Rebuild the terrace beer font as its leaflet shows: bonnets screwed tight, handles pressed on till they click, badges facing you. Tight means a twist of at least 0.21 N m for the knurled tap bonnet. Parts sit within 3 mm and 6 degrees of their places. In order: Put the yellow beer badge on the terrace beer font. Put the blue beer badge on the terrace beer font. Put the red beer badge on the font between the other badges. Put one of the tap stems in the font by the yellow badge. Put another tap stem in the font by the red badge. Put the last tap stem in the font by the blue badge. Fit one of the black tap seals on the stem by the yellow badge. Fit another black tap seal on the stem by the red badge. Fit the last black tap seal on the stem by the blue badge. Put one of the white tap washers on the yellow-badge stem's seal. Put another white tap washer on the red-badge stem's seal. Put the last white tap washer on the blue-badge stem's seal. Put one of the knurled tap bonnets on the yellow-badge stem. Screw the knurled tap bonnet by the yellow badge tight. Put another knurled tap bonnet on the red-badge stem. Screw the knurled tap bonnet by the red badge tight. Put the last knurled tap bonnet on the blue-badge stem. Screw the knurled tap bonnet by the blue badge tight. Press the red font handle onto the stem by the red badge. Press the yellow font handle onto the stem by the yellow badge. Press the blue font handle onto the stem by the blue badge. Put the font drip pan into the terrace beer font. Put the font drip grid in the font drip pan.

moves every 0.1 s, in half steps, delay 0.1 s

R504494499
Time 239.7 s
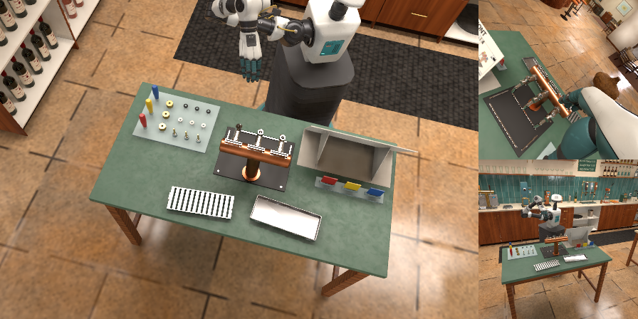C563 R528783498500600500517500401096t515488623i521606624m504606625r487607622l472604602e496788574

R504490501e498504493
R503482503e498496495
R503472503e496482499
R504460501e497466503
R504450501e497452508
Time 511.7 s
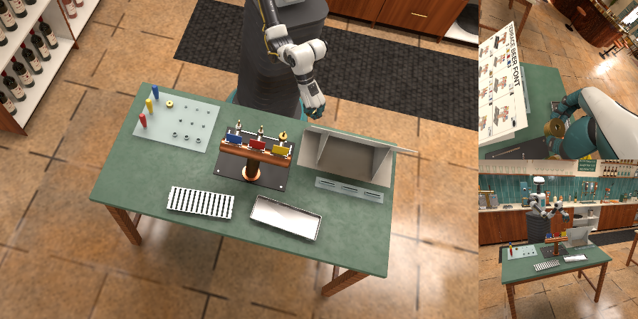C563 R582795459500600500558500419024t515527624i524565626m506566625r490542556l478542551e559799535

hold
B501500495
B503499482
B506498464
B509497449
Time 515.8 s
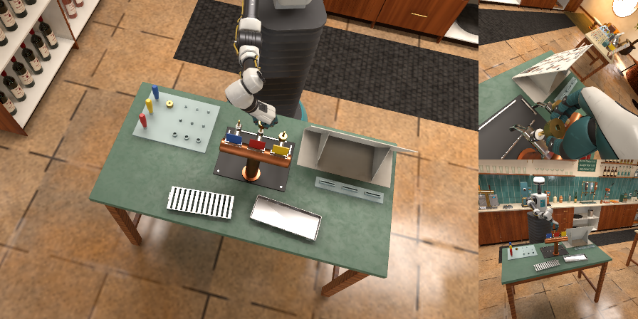C563 R540814456500600500600500498024t514527624i523565625m506566625r490543556l478542551e526786528

R502496505
R502498505
R502502505
R502504505
R503506503
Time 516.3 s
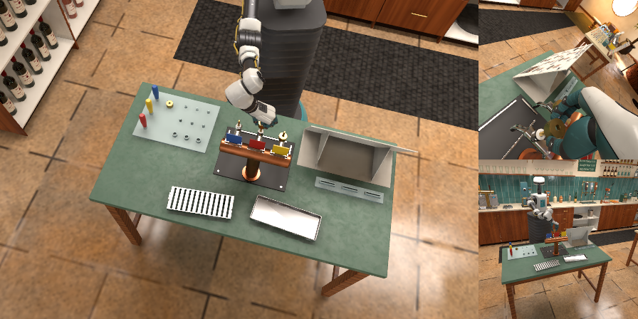C563 R540815456500600500600500498024t514527624i523565625m506566625r490543556l478542551e526787529

R503508503
R503508503
R501508503
R501508503
R501508504
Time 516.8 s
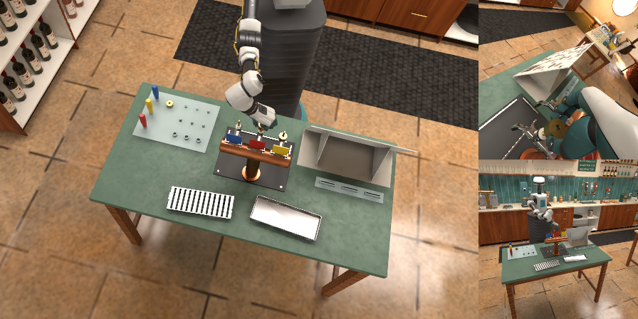C563 R540818456500600500600500498024t514527624i523565625m506566625r490543556l478542551e526788529

R501508504
R501508503
R503508503
R503508503
R503508503
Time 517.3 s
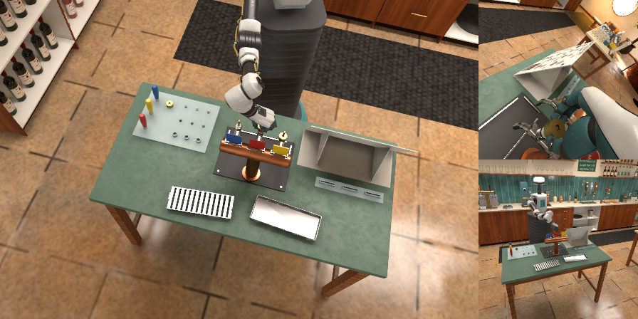C563 R540821456500600500600500498024t514527624i523565625m506566625r490543556l478542551e526789530

R501508503
R501506503
R501506503
R503508503
R503508503
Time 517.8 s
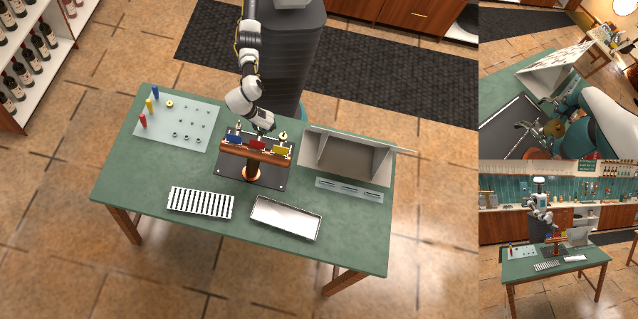C563 R540824456500600500600500498024t514527624i523565625m506566625r490543556l478542551e526790530

R502508505
R501508504
R501508503
R501506503
R503502503
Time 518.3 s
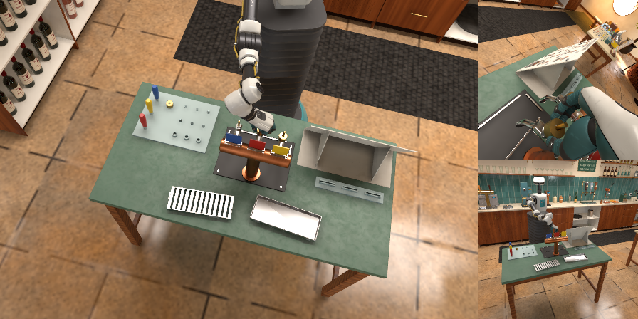C563 R540827456500600500600500498024t514527624i523565625m506566625r490543556l478542551e526791531

hold
hold
R501498503500508500500
R501498503500518500500
R501498503499538502500
R501498503499560502500
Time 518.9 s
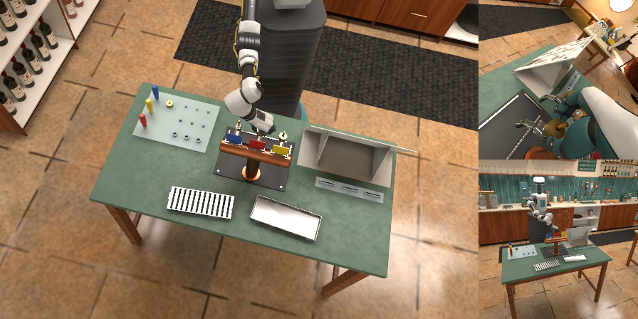C563 R540827456500600500599500488024t514526624i523565625m506566625r490543556l478542551e525796533

R503498503500584500500
R501498503500602500500
R501498503500612500500
R501498503499614502500
R501498503499616502500
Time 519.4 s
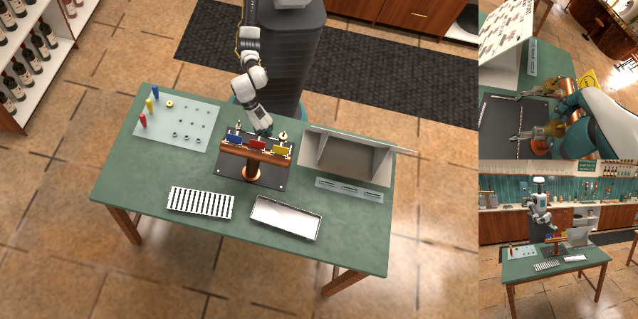C563 R540827456500600500558500418024t513527624i523565625m506566625r490543556l478542551e533814547

R501498503499612502500
R501498503499612502500
R501498504501614503500t503518495
R501498504501614503500
R501498504501614503500
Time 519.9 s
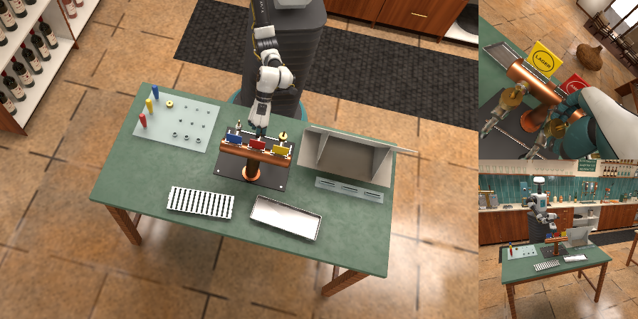C563 R540828456501600500460500408024t514527624i524565625m506566625r490543556l478542551e552813550

R502498505501610503500
R502498505501608503500
R502498505499596502500
R502498505500576500500
R501496504502544501500
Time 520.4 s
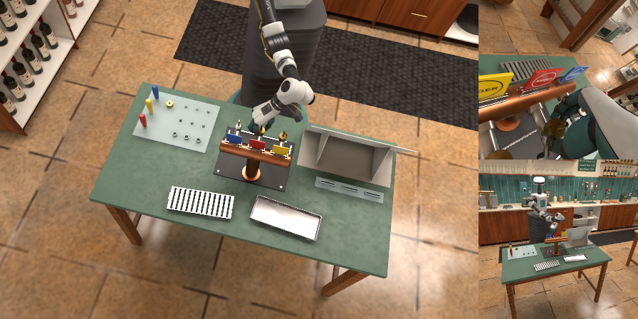C563 R540828456500600499404499470024t514527624i524565625m506566625r490543556l478542551e557801541

R501496504502518501500
hold
hold
R502496505501496498500t501514497i499492498m500494498
R502496505501488498500t500505499i500497499m500498499
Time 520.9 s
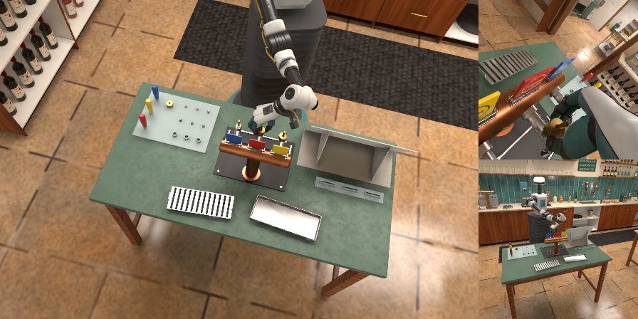C563 R540828456499600500401499490024t515527624i524565625m506566625r490543556l478542551e557795538

R502496505501468498500t500499500i500501500m500501500
R502496505500446500500t499497500i500503500m500503500
R503496503500422500500t499495500i499504500m500505500
R504496501500406500500m500504500
R501496503500398500500i500502500
